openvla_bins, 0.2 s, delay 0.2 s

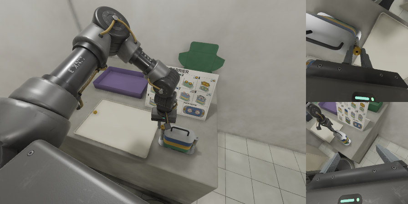R 447 99 297, -31 2 95, 90 -31 30, 110. L 50 126 668, 0 69 72, -99 -10 10, 22. Base. Camera 710, 0 -69 -73

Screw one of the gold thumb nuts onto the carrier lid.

128 128 128 128 128 128 255 128 128 128 128 128 128 77 128 128 128
